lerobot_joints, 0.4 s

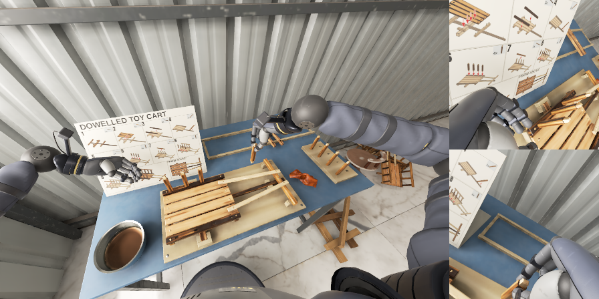R joints 85 60 -78 126 67 -69 60, 485 -157 209, -4 17 -98, 98 22 0, 0, tips 14 35 124, 16 55 126, 6 45 63, -10 43 56, -22 42 51. L joints 28 69 -30 98 121 -71 27, 441 263 153, -49 -77 -41, -84 29 47, 20, tips 15 -29 124, 21 -64 126, 4 -64 125, -12 -65 122, -28 -67 110. Torso joints 670. Base. Camera 130 -9 582, 68 -8 -73, -11 -99 0
{"right_j1.pos": 84.9, "right_j2.pos": 59.9, "right_j3.pos": -78.4, "right_j4.pos": 126.3, "right_j5.pos": 66.8, "right_j6.pos": -68.9, "right_j7.pos": 60.3, "right_grip.pos": 0, "right_thumb_x.pos": 14.5, "right_thumb_y.pos": 35.4, "right_thumb_z.pos": 124.1, "right_index_x.pos": 16.1, "right_index_y.pos": 55.1, "right_index_z.pos": 125.6, "right_middle_x.pos": 6.3, "right_middle_y.pos": 45.3, "right_middle_z.pos": 62.7, "right_ring_x.pos": -9.9, "right_ring_y.pos": 43.0, "right_ring_z.pos": 55.8, "right_little_x.pos": -21.7, "right_little_y.pos": 41.9, "right_little_z.pos": 51.0, "left_j1.pos": 27.7, "left_j2.pos": 68.8, "left_j3.pos": -30.0, "left_j4.pos": 98.1, "left_j5.pos": 120.6, "left_j6.pos": -70.7, "left_j7.pos": 27.4, "left_grip.pos": 21, "left_thumb_x.pos": 14.8, "left_thumb_y.pos": -29.5, "left_thumb_z.pos": 124.3, "left_index_x.pos": 21.1, "left_index_y.pos": -64.3, "left_index_z.pos": 125.5, "left_middle_x.pos": 3.8, "left_middle_y.pos": -64.3, "left_middle_z.pos": 125.4, "left_ring_x.pos": -12.2, "left_ring_y.pos": -64.8, "left_ring_z.pos": 121.7, "left_little_x.pos": -28.0, "left_little_y.pos": -67.1, "left_little_z.pos": 109.5, "t1.pos": 670.1, "forward.pos": 0.0, "left.pos": 0.0, "turn_left.pos": 0.0}

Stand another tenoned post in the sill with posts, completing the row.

{"right_j1.pos": 82.0, "right_j2.pos": 42.8, "right_j3.pos": -81.1, "right_j4.pos": 125.8, "right_j5.pos": 55.2, "right_j6.pos": -75.5, "right_j7.pos": 75.6, "right_grip.pos": 0, "right_thumb_x.pos": 15.9, "right_thumb_y.pos": 47.2, "right_thumb_z.pos": 120.8, "right_index_x.pos": 18.4, "right_index_y.pos": 42.5, "right_index_z.pos": 121.6, "right_middle_x.pos": 6.2, "right_middle_y.pos": 45.2, "right_middle_z.pos": 63.2, "right_ring_x.pos": -10.0, "right_ring_y.pos": 43.2, "right_ring_z.pos": 55.6, "right_little_x.pos": -21.1, "right_little_y.pos": 41.5, "right_little_z.pos": 51.6, "left_j1.pos": 27.7, "left_j2.pos": 68.9, "left_j3.pos": -30.0, "left_j4.pos": 98.1, "left_j5.pos": 120.7, "left_j6.pos": -70.7, "left_j7.pos": 27.4, "left_grip.pos": 21, "left_thumb_x.pos": 14.6, "left_thumb_y.pos": -28.8, "left_thumb_z.pos": 124.8, "left_index_x.pos": 21.1, "left_index_y.pos": -64.0, "left_index_z.pos": 125.8, "left_middle_x.pos": 3.8, "left_middle_y.pos": -64.3, "left_middle_z.pos": 125.7, "left_ring_x.pos": -12.2, "left_ring_y.pos": -64.8, "left_ring_z.pos": 121.7, "left_little_x.pos": -27.9, "left_little_y.pos": -67.0, "left_little_z.pos": 109.5, "t1.pos": 669.7, "forward.pos": 0.0, "left.pos": 0.0, "turn_left.pos": 0.0}
